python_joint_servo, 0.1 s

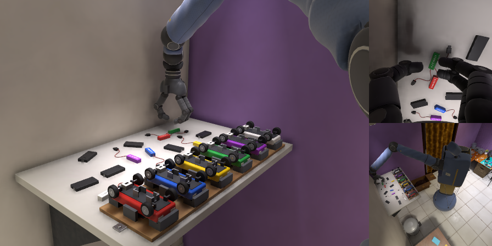R joints -17 120 -50 72 -27 44 -58, 361 -1101 846, -1 0 -100, -85 53 1, 30, tips 0 -27 158, 15 26 160, -15 26 160. Torso joints 588. Base. Camera 356 109 1231, -4 -95 -31, -100 3 3
arm.servo_j([-0.300, 2.092, -0.864, 1.261, -0.464, 0.775, -1.008])
arm.gripper.move(0.030)
arm.move_thumb(0.000, -0.027, 0.158)
arm.move_index(0.015, 0.026, 0.160)
arm.move_middle(-0.015, 0.026, 0.160)
torso.move(0.588)
base.move(0.000, 0.000, 0.000)

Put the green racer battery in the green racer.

arm.servo_j([-0.263, 2.064, -0.860, 1.276, -0.513, 0.728, -0.893])
